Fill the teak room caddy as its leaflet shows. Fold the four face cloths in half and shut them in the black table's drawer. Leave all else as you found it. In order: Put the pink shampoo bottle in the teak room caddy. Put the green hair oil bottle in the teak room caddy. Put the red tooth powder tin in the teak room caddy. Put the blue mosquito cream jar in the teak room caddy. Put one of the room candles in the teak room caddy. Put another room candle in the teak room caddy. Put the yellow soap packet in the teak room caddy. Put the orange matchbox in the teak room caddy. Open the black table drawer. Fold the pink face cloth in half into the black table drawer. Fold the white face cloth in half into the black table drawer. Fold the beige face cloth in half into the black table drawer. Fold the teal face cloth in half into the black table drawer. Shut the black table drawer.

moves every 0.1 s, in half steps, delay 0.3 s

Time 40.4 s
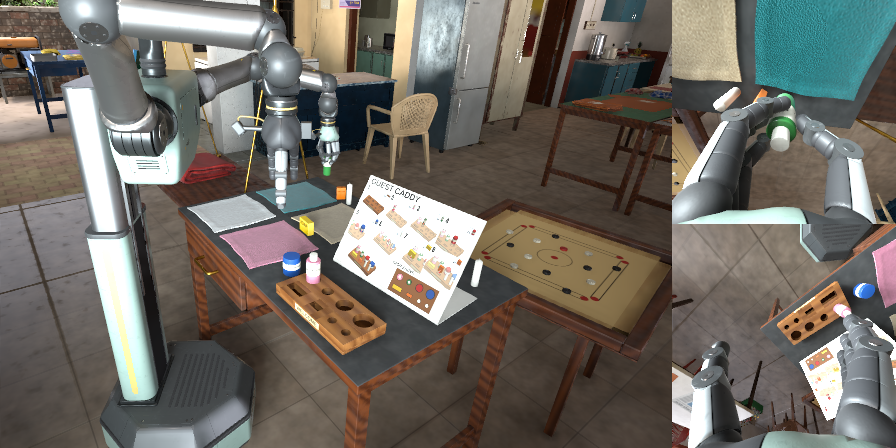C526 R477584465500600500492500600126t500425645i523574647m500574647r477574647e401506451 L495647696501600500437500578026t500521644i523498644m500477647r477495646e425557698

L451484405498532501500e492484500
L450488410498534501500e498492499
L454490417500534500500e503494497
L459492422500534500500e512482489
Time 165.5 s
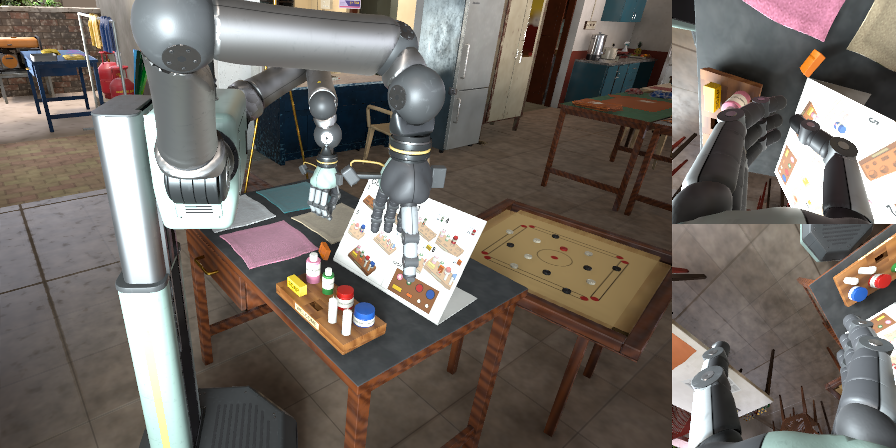C526 R529584407500600500488500599126t500425645i523574647m500574647r477574647e454506391 L497639547500600501564499577007t500515644i523493646m500490646r477491646e489537613

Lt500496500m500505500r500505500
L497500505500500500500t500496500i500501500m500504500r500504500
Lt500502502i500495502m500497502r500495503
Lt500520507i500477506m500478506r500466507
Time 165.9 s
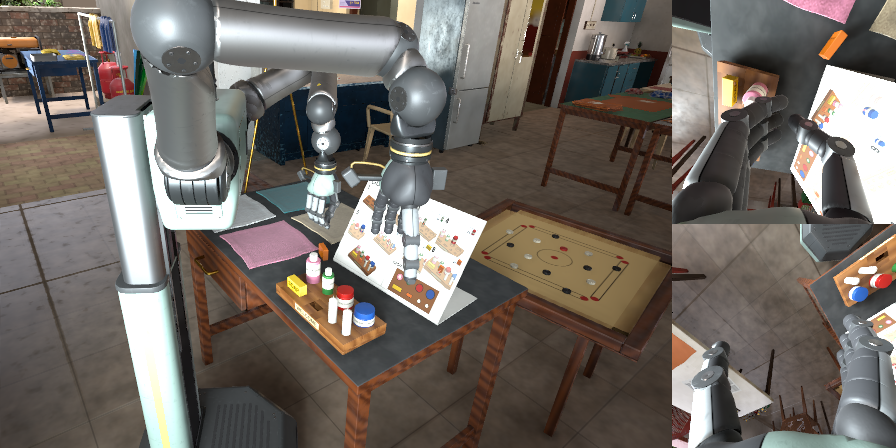C526 R529584407500600500488500599126t500425645i523574647m500574647r477574647e454506391 L497639539500600500567500574002t500513645i523496647m500493647r477493647e493536606

Lt500542506i500457506m500452505r500429498
Lt500554500i500447500m500446500r500417481
L497498503i500458496r500443480
R497498503 Lt500529493i500474495m500476494r500468482
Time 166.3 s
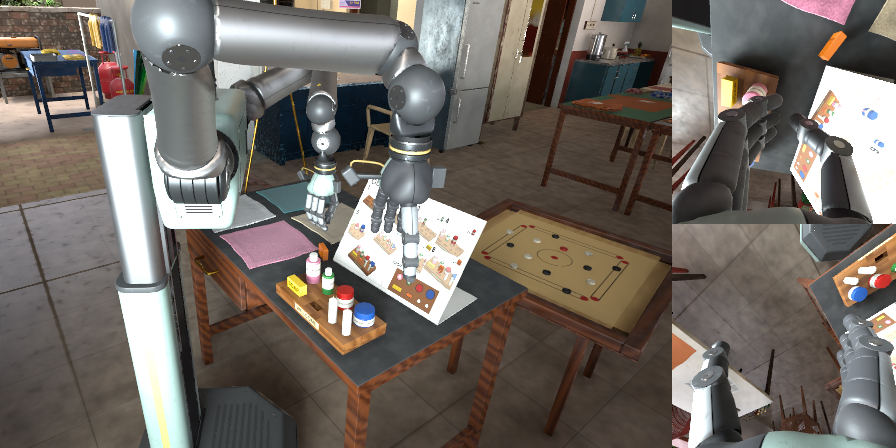C526 R529584407500600500488500599126t500425645i523574647m500574647r477574647e454506391 L497639539500600501567500574022t500521649i523482651m500481651r477474653e493536606

Lt500516495i500483495m500485495r500486489
Lm500491497r500492494
Lt500505498
Li500495498
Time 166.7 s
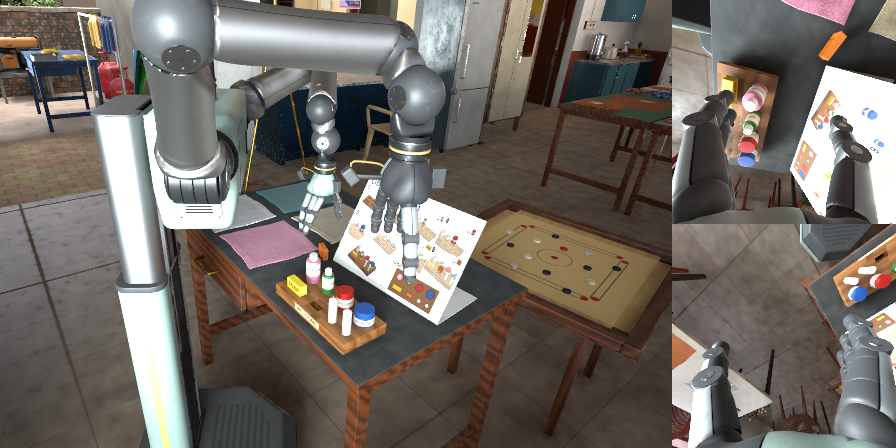C526 R529585407500600500488500599126t500425645i523574647m500574647r477574647e454506391 L496639539500600501567500574122t500570647i523431649m500431648r477401632e493536606

Lt500502499i500488494
Li500482490
Li500478487
Li500485490
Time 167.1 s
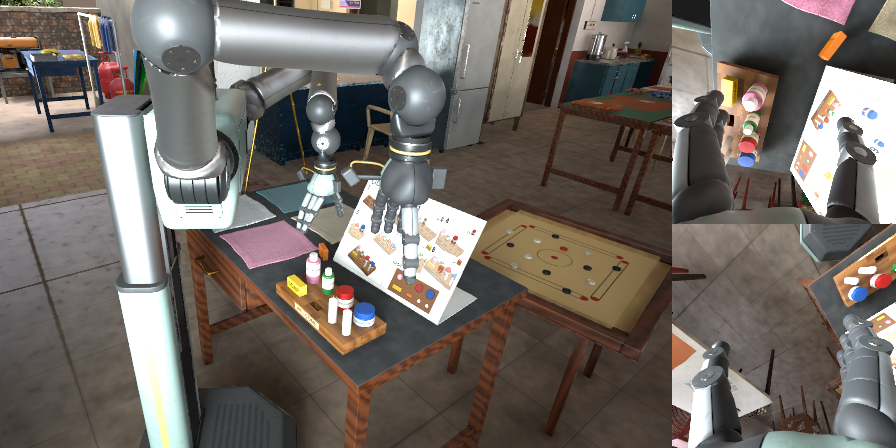C526 R529585407500600500488500599126t500425645i523574647m500574647r477574647e454506391 L497639539500600501567500574126t500575645i523422645m500426647r477397629e493536606

Li500489492
Li500494495
hold
Lt500499500
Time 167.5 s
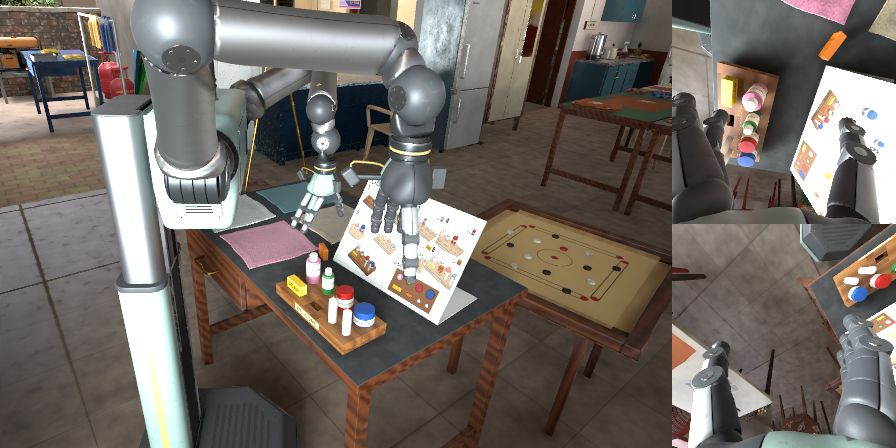C526 R529585407500600500488500599126t500425645i523574647m500574647r477574647e454506391 L497639539500600501567500574126t500576645i523403633m500426647r477397629e493536606

L500500508498502499500t500496500m500504500
L500504516497504497500t500492500m500507500
L501508527495508495500t500490500m500510500
L505510534492510494500t500490499m500510499
L503510536492510494500t500491499m500510499
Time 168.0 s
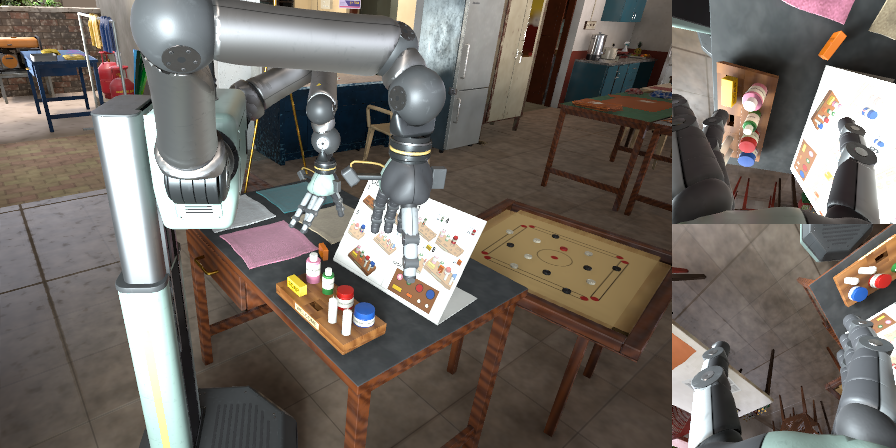C526 R529585406500600500488500599126t500425645i523574647m500574647r477574647e454506391 L497639540500600500568500574126t500573645i523398630m500429647r477397629e492537608

L503510534494510493500t500493500m500510500
L503510534494510493500t500493500m500510500
L501512535492510494500t500494500m500511500
L500512533492510494500t500493500m500511500
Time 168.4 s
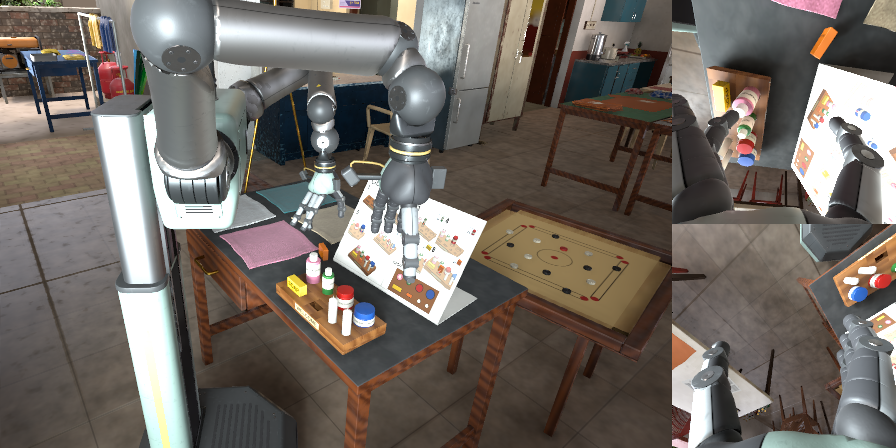C526 R529585407500600500488500599126t500425645i523574647m500574647r477574647e454506391 L498642547504600494573501569101t500561645i523398630m500443647r477397629e486541619

L500512533494510491500t500492500m500511500
L500512531494510491500t500492500m500511500e455548549
L499512529492510494500t500491500m500512500e452586554
L497514530492510494500t500491500m500511500e446608555
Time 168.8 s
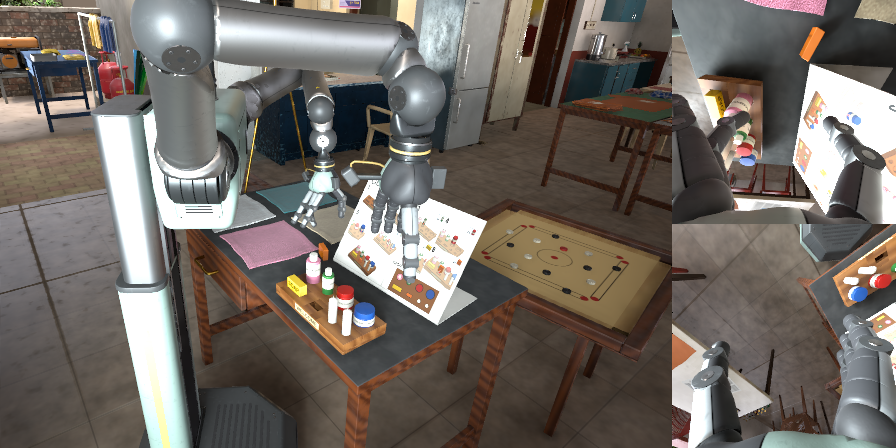C526 R529585407500600500488500599126t500425645i523574647m500574647r477574647e454506391 L499644553508599489577501563084t500555645i523398630m500454647r477397629e479546628

L497514530492510494500t500491500m500505500e443592544
L494514533492508494500t500491500m500504500e433560538
L494512531492508494500t500491500
L493512529490508492500t500490500
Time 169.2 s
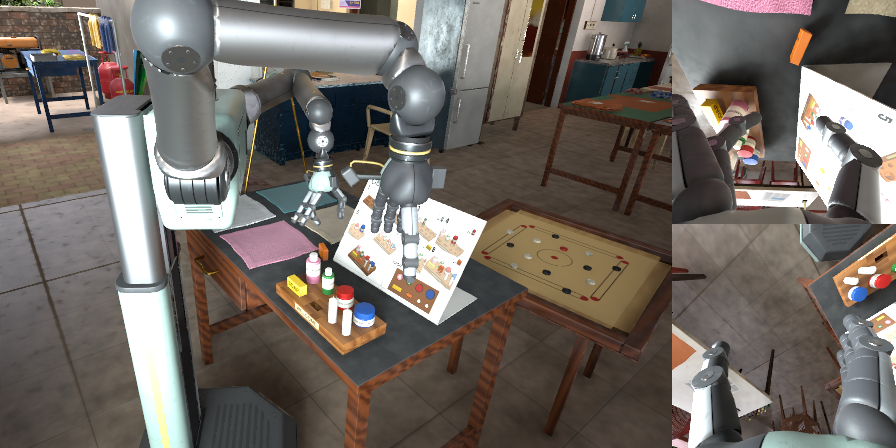C526 R529584407500600500488500599126t500425645i523574647m500574647r477574647e454506391 L499647559512598482582501557061t500546645i523398630m500467647r477397629e468562639

L491514529490508492500t500498499m500505499r500501501
L489512530490506494500t500499500m500501500r500501500
L489512530488506495500t500497500m500499500
L487514530488508495500t500497500m500501500
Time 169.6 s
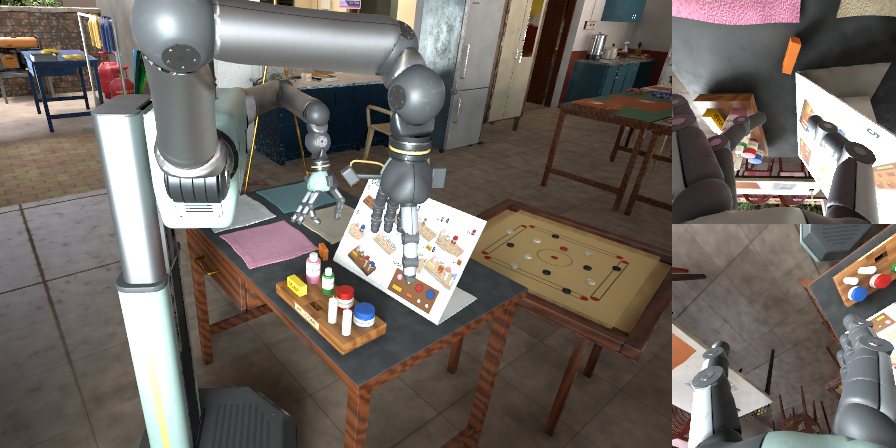C526 R529585407500600500488500599126t500425645i523574647m500574647r477574647e454506391 L498650565515596475586500551047t500536645i523398630m500471647r477397629e452571647

L487514528490508494500t500499500m500499500r500499499
L488514526490508494500t500497500m500499500
L490514523488508495500r500500501
L491516521488508495500r500500501
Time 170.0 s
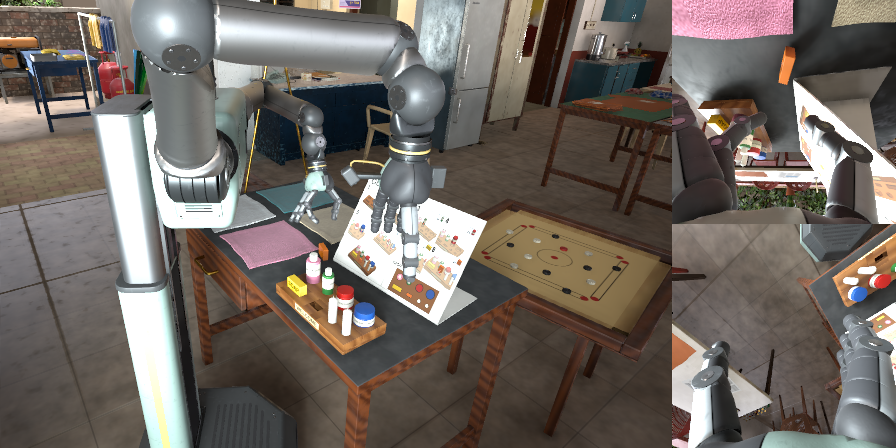C526 R529584407500600500488500599126t500425645i523574647m500574647r477574647e454506391 L496653572517593466588501547043t500533645i523398630m500472647r477399630e435573650

L490518519488506495500
L491520515490506494500
L495522512490508492500
L496526507490508494500
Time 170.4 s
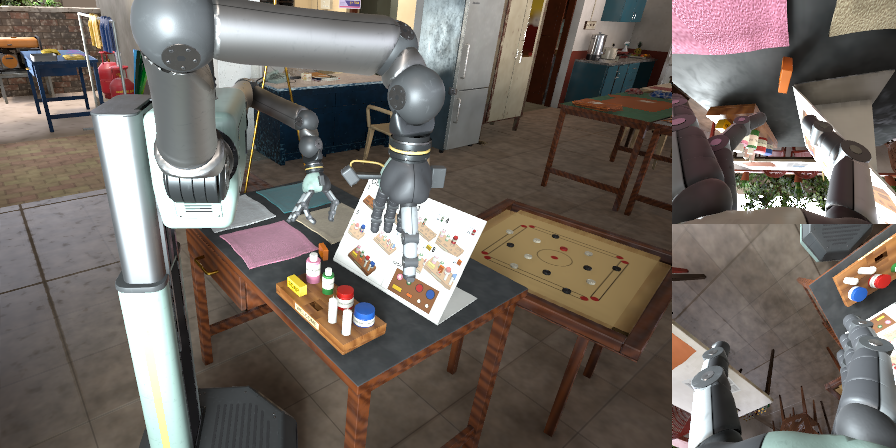C526 R529584407500600500488500599126t500425645i523574647m500574647r477574647e454506391 L494657577518588456591501540042t500531645i523398630m500471647r477397629e421573651

L497530505491506496500r500500499
L500534500491504496500
L502536499493504496500r500499499
L502532499493504498500
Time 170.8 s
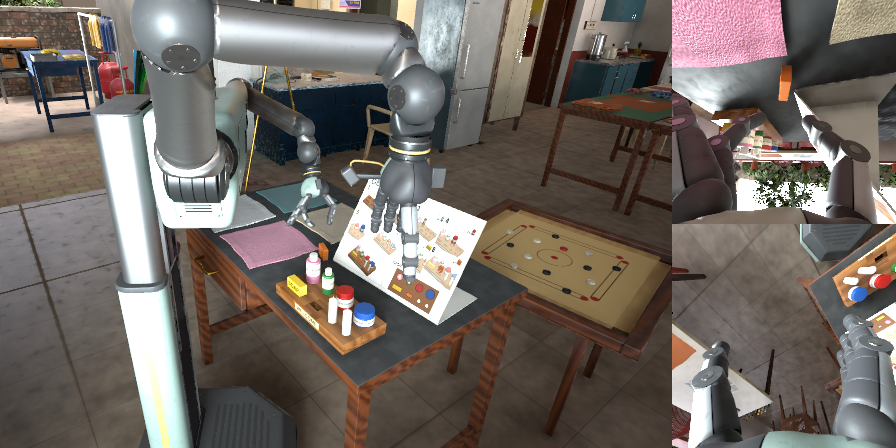C526 R529584407500600500488500599126t500425645i523574647m500574647r477574647e454506391 L493662580519584449594500535041t500531645i523398630m500471647r477398630e419574650

L501522498496502499500r500497498
L499512498498500499500r500497497
Lr500498498
L498500501
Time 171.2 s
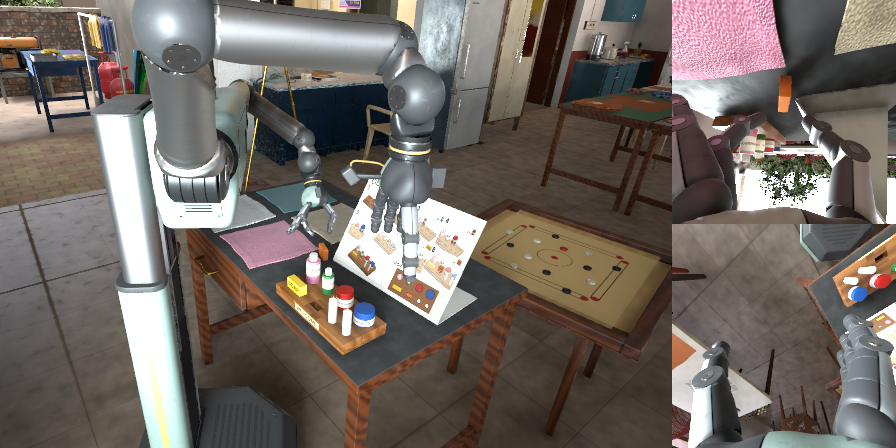C526 R529584407500600500488500599126t500425645i523574647m500574647r477574647e454506391 L494670580519580443595500533041t500531645i523398630m500471647r477400631e421575651

hold
hold
hold
hold
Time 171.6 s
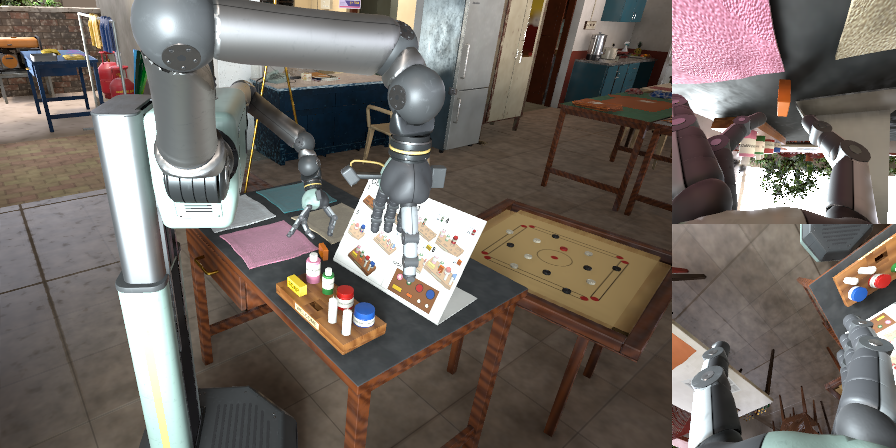C526 R529584407500600500488500599126t500425645i523574647m500574647r477574647e454506391 L494671579520580443594500533041t500531645i523398630m500471647r477398629e421575651

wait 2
L500506494
L501514487
L502524483
L503530481502502499500
L502530483
L501526489
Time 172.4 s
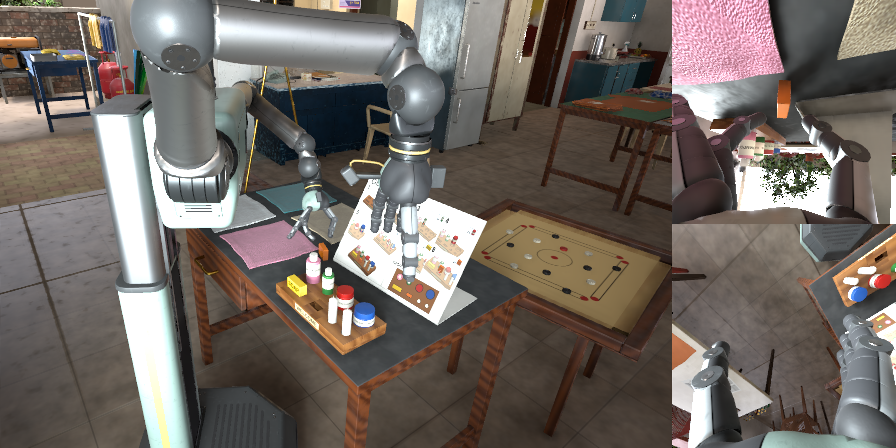C526 R529584407500600500488500599126t500425645i523574647m500574647r477574647e454506391 L495673578520580443594500533041t500531645i523398630m500471647r477398629e423576651

L498522494
L499514496
L497508497
L498502499
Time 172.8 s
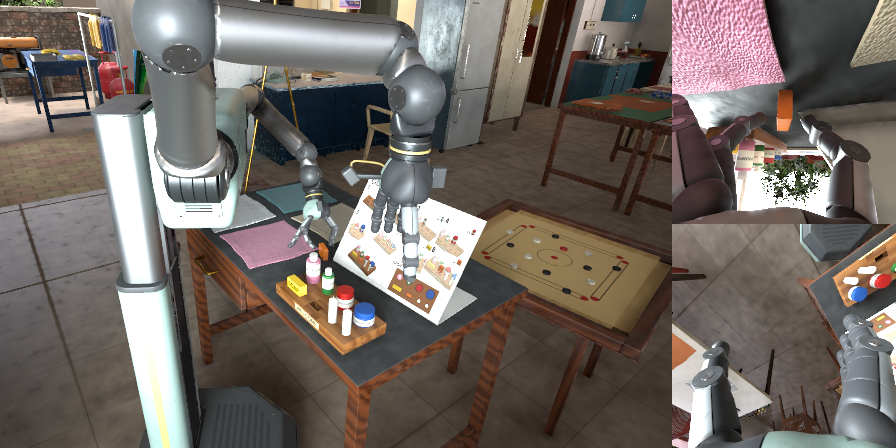C526 R529584407500600500488500599126t500425645i523574647m500574647r477574647e454506391 L495679575519580443595500532041t500531645i523398630m500471647r477398629e429578650

hold
hold
Lt500496500m500503500
Lt500495500m500505500
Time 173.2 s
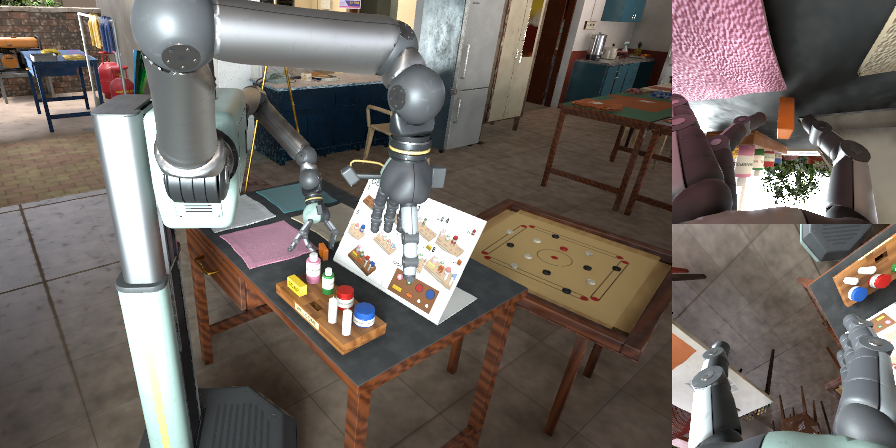C526 R529584407500600500488500599126t500425645i523574647m500574647r477574647e454506391 L495682574519580443595500532041t500531645i523398630m500471647r477398629e430579650

Lt500494500m500505500
Lt500494500m500505500
Lt500494500m500505500
Lt500494500m500505500
Lt500494500m500505500
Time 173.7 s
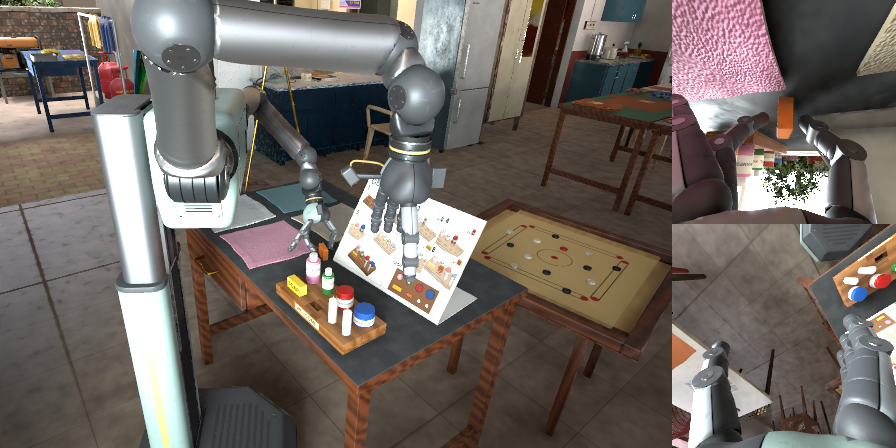C526 R529584407500600500488500599126t500425645i523574647m500574647r477574647e454506391 L495681574519580443595500532031t500525645i523398630m500477647r477398629e430579650

Lt500495500m500505500
Lt500495500m500505500
Lt500495500m500505500
Lt500494500m500505500
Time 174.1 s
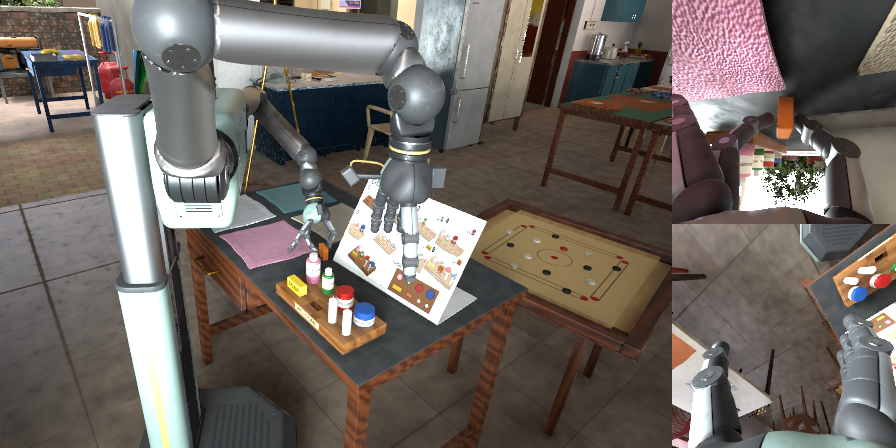C526 R529584407500600500488500599126t500425645i523574647m500574647r477574647e454506391 L495681574519580443595500532020t500519645i523398630m500482647r477398629e430579650

Lt500497499m500505498r500501501
Lt500495497i500502502m500510496r500505504
Lt500492496i500506505m500514494r500506505
Li500508507r500506505
Lt500491497i500507506m500514495r500506505
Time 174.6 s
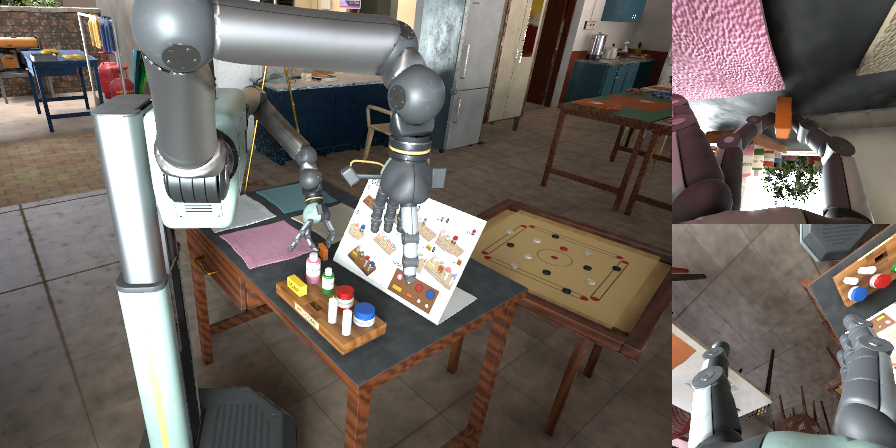C526 R529584407500600500488500599126t500425645i523574647m500574647r477574647e454506391 L495681574519580443595500532013t500516646i523398630m500485647r477398630e430579650

Li500506505r500506505
Li500505504r500507505
hold
L499488498504498501500
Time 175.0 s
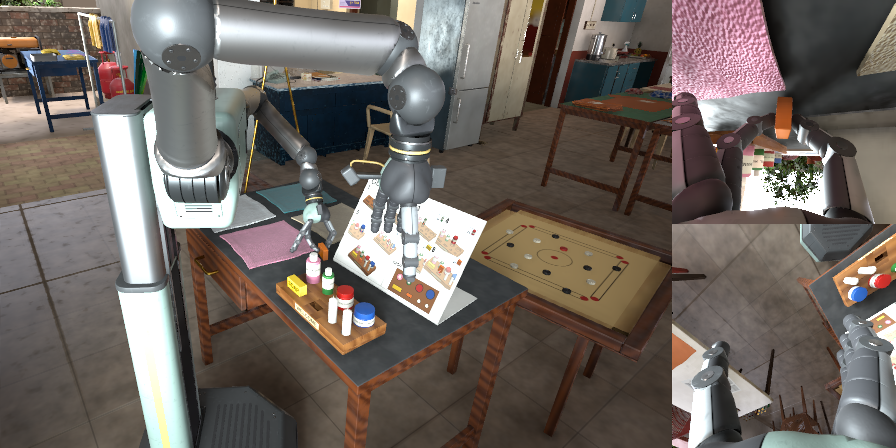C526 R529584407500600500488500599126t500425645i523574647m500574647r477574647e454506391 L495681574519580443595500532012t500515645i523405636m500485646r477404635e430579650

L499468498512498505500i500501501r500504502
L499458496519498508500
L499464496525496510500r500504502
L497474495528494513500r500505502
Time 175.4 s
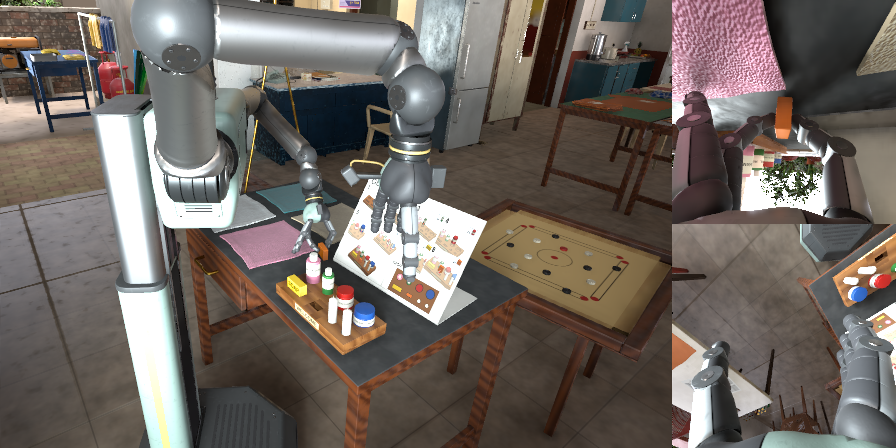C526 R529584407500600500488500599126t500425645i523574647m500574647r477574647e454506391 L495680574519581445594500533012t500515645i523411640m500485647r477412640e430579650

L497484495530494513500
L494490493530494513500r500505502e583494487
L492492492528492513500e588496481
L490492492529492515500e598496472
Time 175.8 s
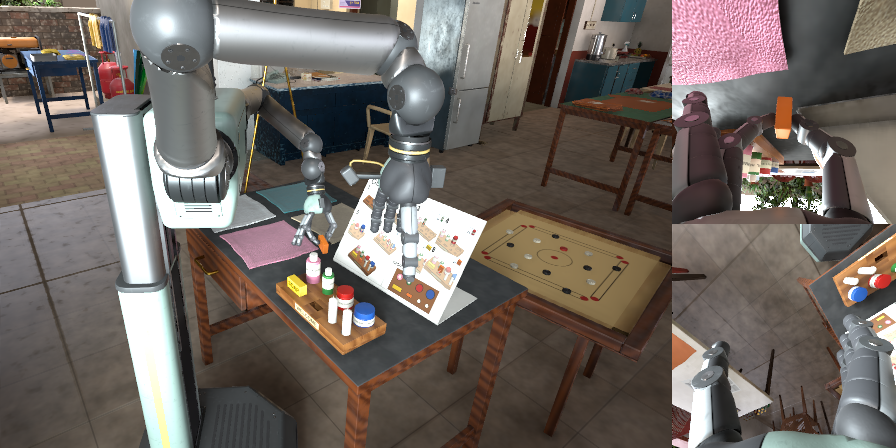C526 R529584407500600500488500599126t500425645i523574647m500574647r477574647e454506391 L495674574514590460594501535012t500515645i523411640m500485647r477416642e435578650

L487494491529492515500
L489494490530492513500
L491496490530492513500e615484441
L491498490528492513500e612470431
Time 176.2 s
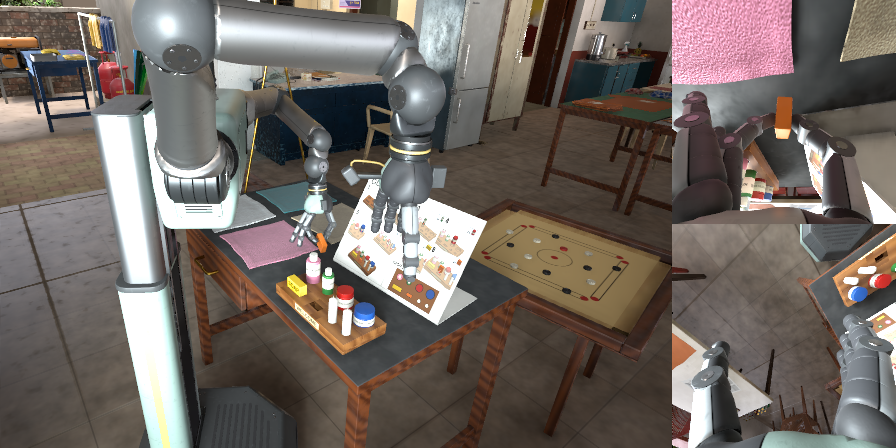C526 R529584407500600500488500599126t500425645i523574647m500574647r477574647e454506391 L494672573506598481591502541012t500515645i523411640m500485647r477421644e453577646

L491498490530490513500e612466421
Re504500499 L493498489529492515500e603468411
L495500489527494518500e591468404
L496502491527494518500e579472405
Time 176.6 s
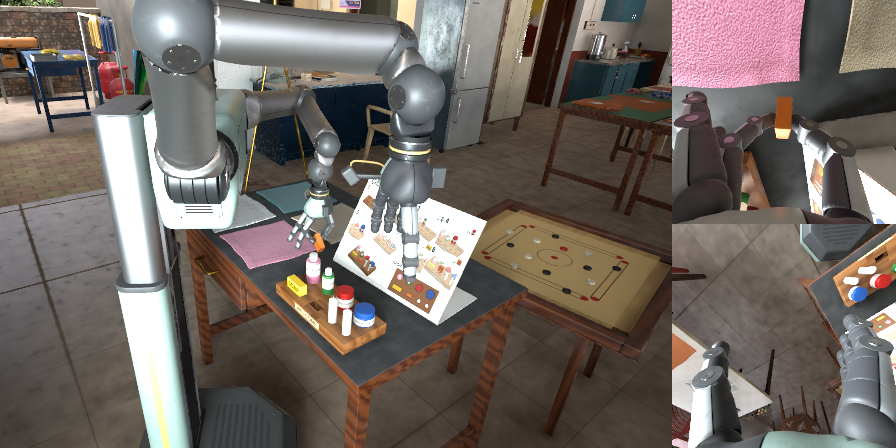C526 R529584407500600500488500599126t500425645i523574647m500574647r477574647e454506391 L492671572497600503589501546012t500515645i523411640m500485647r477421644e476574635

L496502491527494518500e569478399
L497504488527494518500e561486399
L497506488527494518500e552492400
L497506488527494518500e544496400
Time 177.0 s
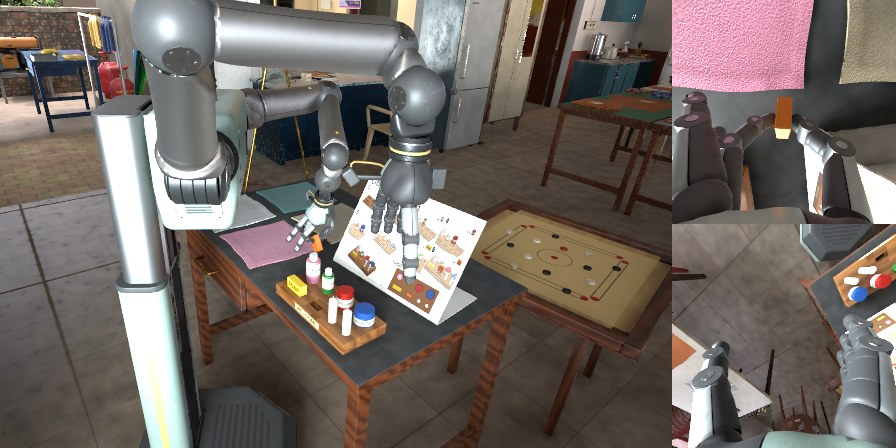C526 R529585407500600500488500599126t500425645i523574647m500574647r477574647e454507391 L491672570483595527586501551012t500515645i523411640m500485647r477421644e500565610

L497508490525494518500e535498396
L497510490525494518500e529502395
L499510488527494518500e523512391
L499510488525494516500e515518399
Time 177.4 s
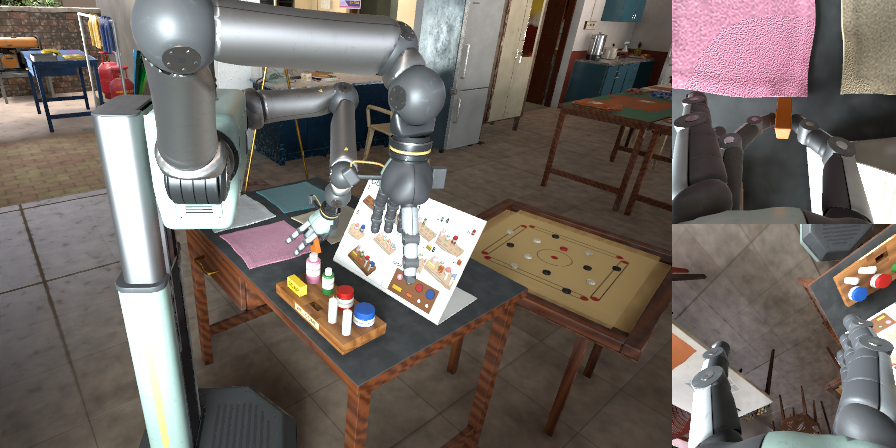C526 R529585407500600500488500599126t500425645i523574647m500574647r477574647e454506391 L490673568469584545583501555012t500515645i523411640m500485647r477421644e509564588

L499510490522496515500e508520405
L498510494520496513500e505518416
L499506496515496511500e500518436
L497504497508498506500
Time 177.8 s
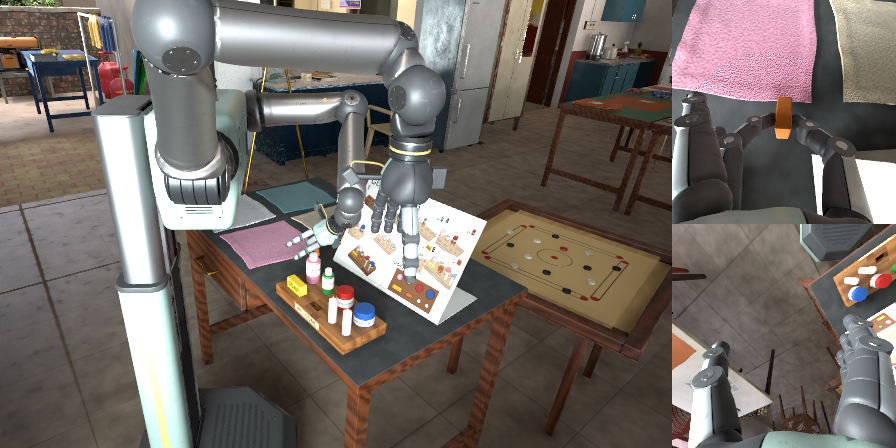C526 R529585407500600500488500599126t500425645i523574647m500574647r477574647e454507391 L490674566458571557581500559012t500515645i523411640m500485647r477421644e513566570

hold
hold
hold
hold
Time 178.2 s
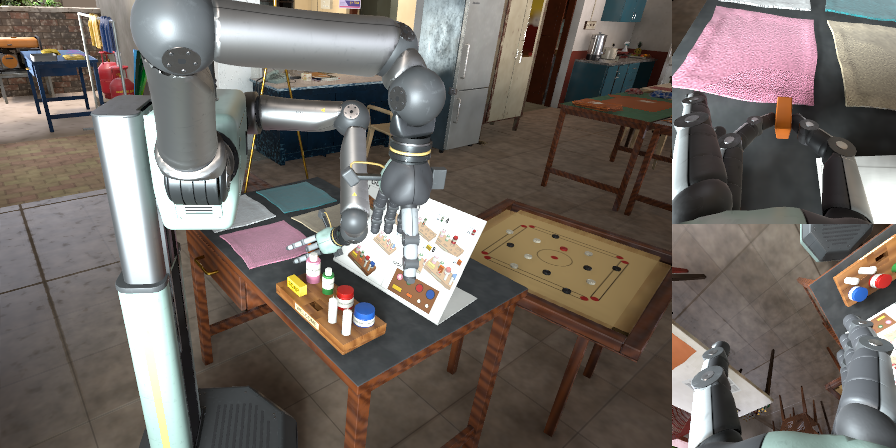C526 R529585406500600500488500599126t500425645i523574647m500574647r477574647e454507391 L490676564451560563579500561012t500515645i523411640m500485647r477421644e513570557

hold
hold
L499500502
hold
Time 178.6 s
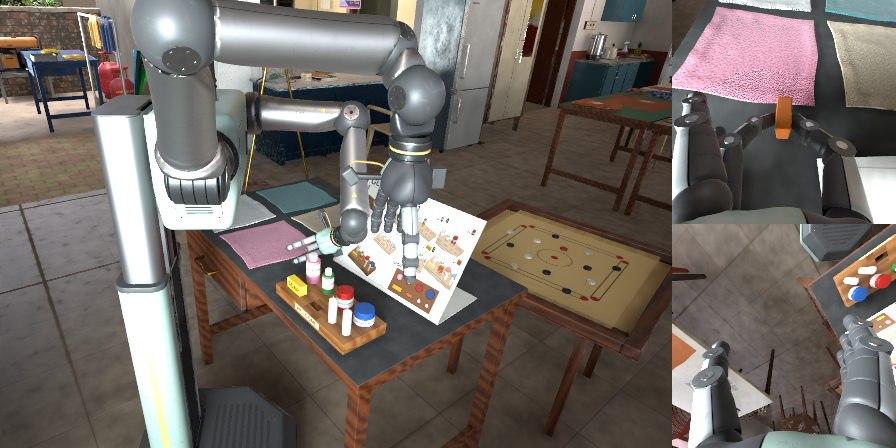C526 R529585407500600500488500599126t500425645i523574647m500574647r477574647e454507391 L490676564451560564579500561012t500515645i523411640m500485647r477421644e513570557

L497500503
hold
hold
Le498498492
L499502502
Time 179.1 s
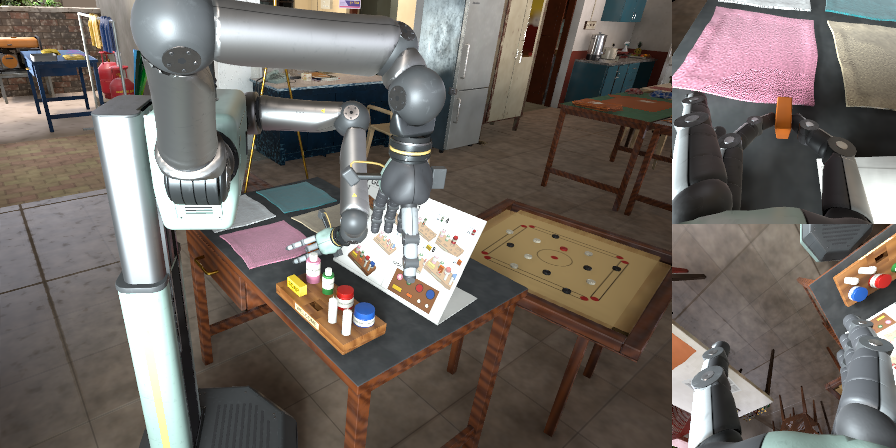C526 R529585407500600500488500599126t500425645i523574647m500574647r477574647e454507391 L490676565452560564579500561012t500515645i523411640m500485647r477421644e513570557

L499504502e495496483
L498506501e499494482
L498506501e498498484
L499506502e499500488
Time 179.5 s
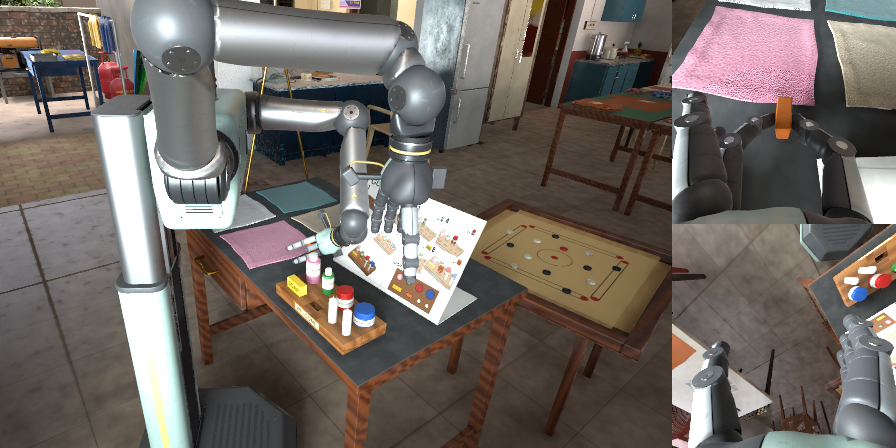C526 R529585407500600500488500599126t500425645i523574647m500574647r477574647e454506391 L490677565451560563579500561012t500515645i523411640m500485647r477421644e513570556

L497506503
L499506502
L498506501
L496498501
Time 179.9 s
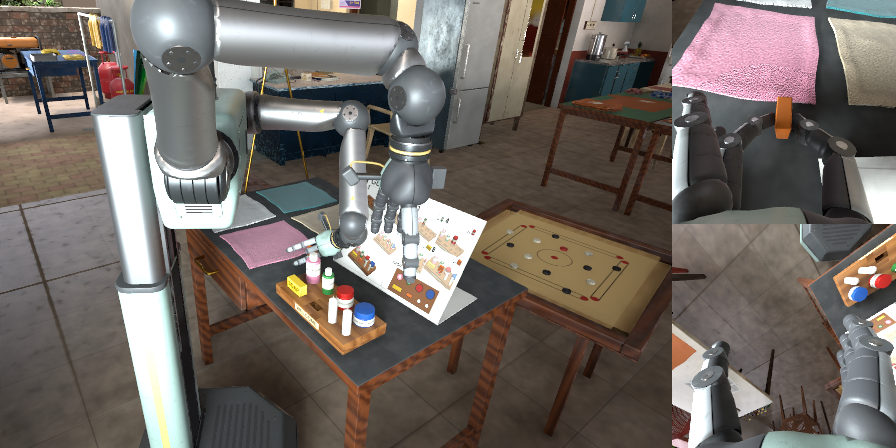C526 R529585407500600500488500599126t500425645i523574647m500574647r477574647e454506391 L490678565452560564579500561012t500515645i523411640m500485647r477421644e512569553

L496498501
hold
hold
hold
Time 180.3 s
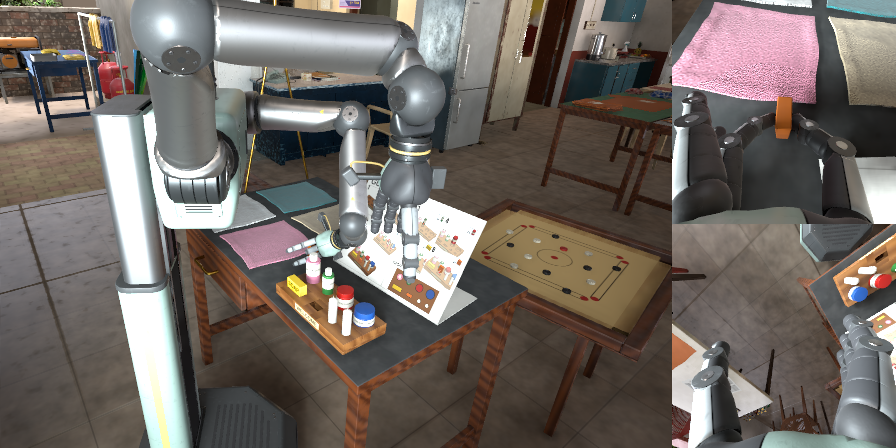C526 R529585407500600500488500599126t500425645i523574647m500574647r477574647e454506391 L490678565452560564579500561012t500515645i523411640m500486647r477421644e512569553

hold
Lt500493497m500511496r500501501
Lt500497499m500504499
Lt500501500m500499500r500500499
Lr500500499
Lt500501500
Lt500501500m500499500r500499500
Lt500503500m500498500
Lt500507500i500496497m500494500r500493497
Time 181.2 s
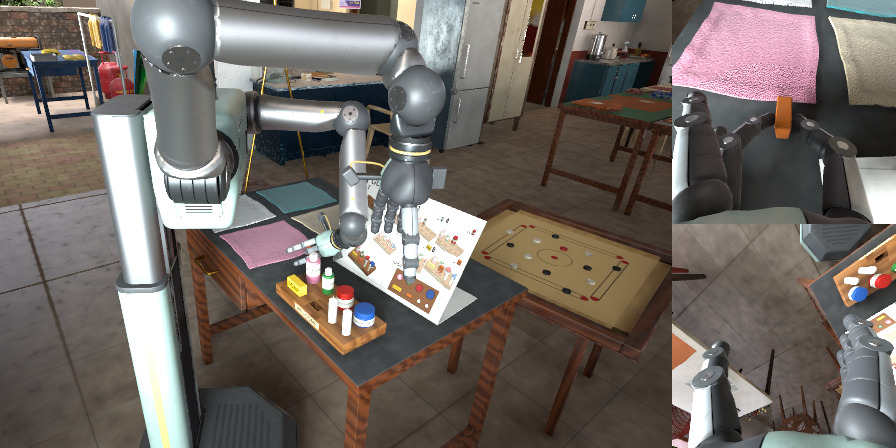C526 R529585407500600500488500599126t500425645i523574647m500574647r477574647e454506391 L490678565452560564579500561015t500517645i523411640m500484647r477422644e512569553

Lt500509500i500493495m500492500r500488493
Lt500508500i500490492m500492500r500486492
Lr500488492
Lr500490493
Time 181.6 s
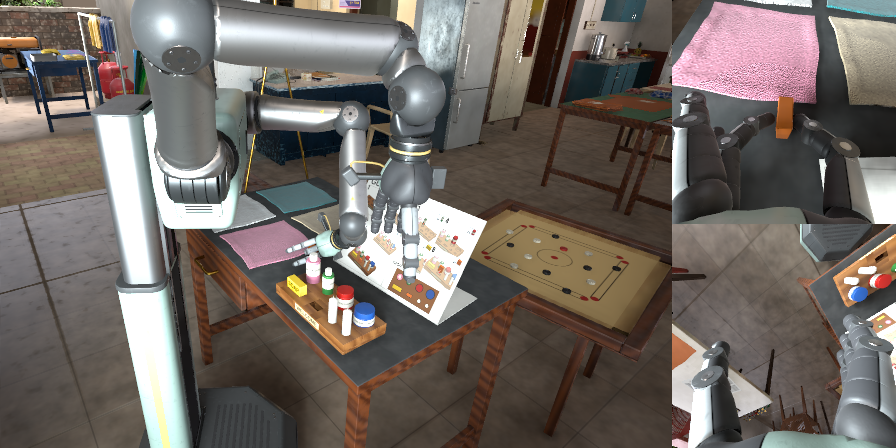C526 R529585407500600500488500599126t500425645i523574647m500574647r477574647e454506391 L490678565452560564579500561023t500521645i523409639m500480647r477418643e512569553

Li500493494r500492494
Lr500494495
Li500496496r500496497
Li500498498
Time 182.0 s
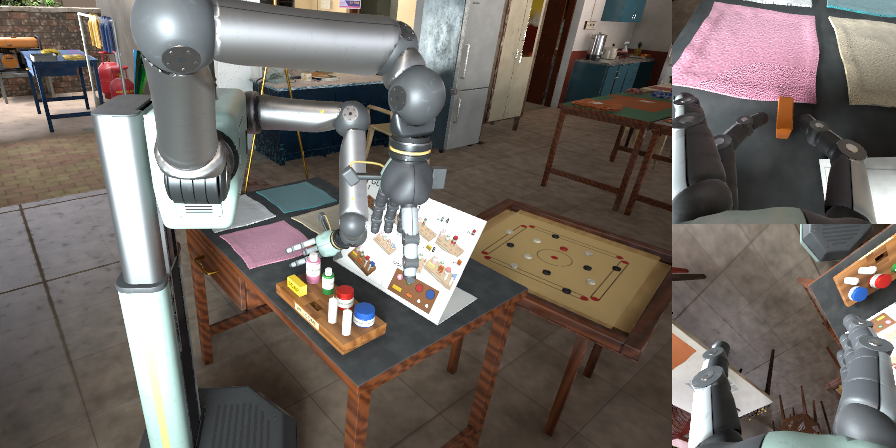C526 R529585407500600500488500599126t500425645i523574647m500574647r477574647e454506391 L490678565452560564579500561035t500527645i523404635m500474647r477403633e512569553

hold
hold
L497498503495500495500
L497496503487500489500
L497496505479500485500
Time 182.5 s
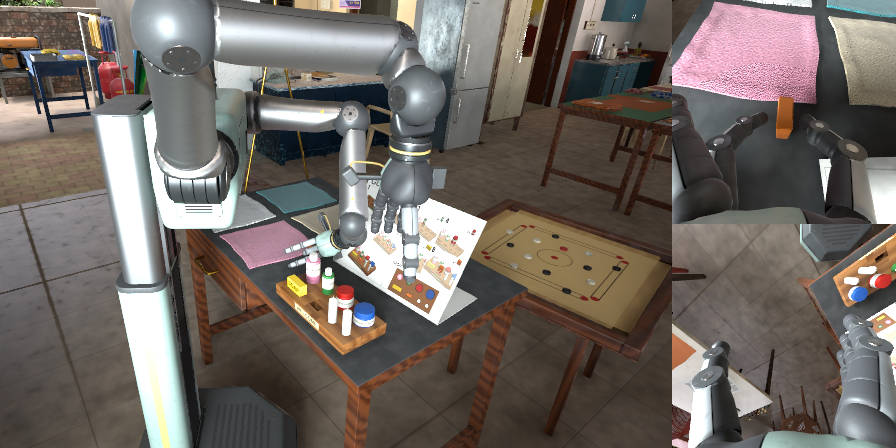C526 R529585407500600500488500599126t500425645i523574647m500574647r477574647e454506391 L490678565452560564579500561036t500527645i523398630m500474647r477397629e512569553

L496496507477500483500
L495494505475500482500
L495494505474500480500e489472585
L495496505474500480500e485486593
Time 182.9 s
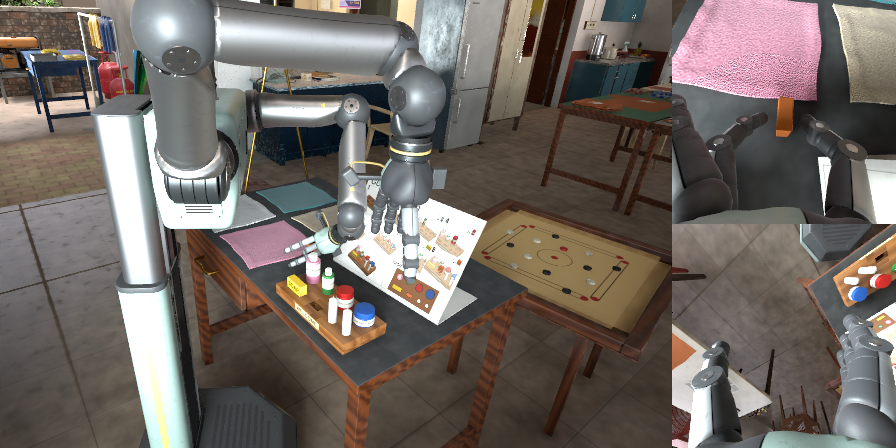C526 R529585407500600500488500599126t500425645i523574647m500574647r477574647e454506391 L490678565457570557579500561036t500527645i523398629m500474647r477397629e513563565

L495496505475502482500e481494600
L496496507477502481500e476500597
L494496508475500482500
L493496506475500482500e464500590
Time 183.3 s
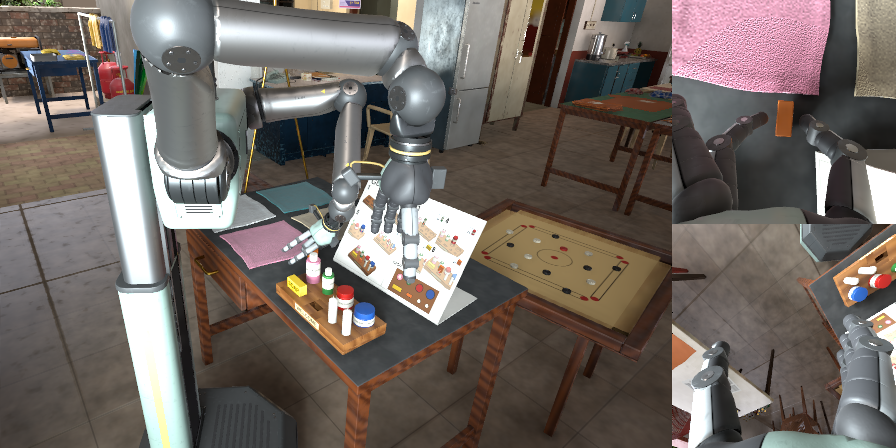C526 R529585407500600500488500599126t500425645i523574647m500574647r477574647e454506391 L489678566468585542580500561036t500527645i523398629m500474647r477397629e509558585

L495496505476500479500e457512596
L495496505474500480500e446522601
L494496508475500482500e437526599
L496498507477500483500e434536587
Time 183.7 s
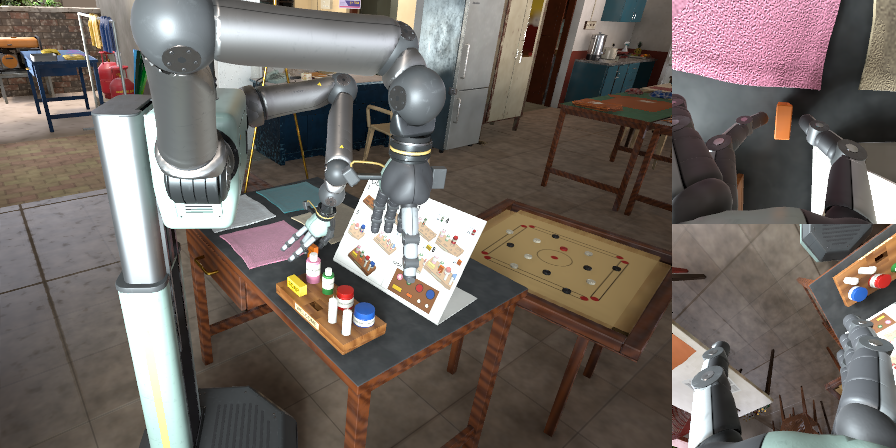C526 R529585407500600500488500599126t500425645i523574647m500574647r477574647e454506391 L489677566481595525580500560036t500527645i523398629m500474647r477397629e502559605

L495498505479502485500e430538582
L495498505484502488500
L497498503489500490500e459522540
L498498501
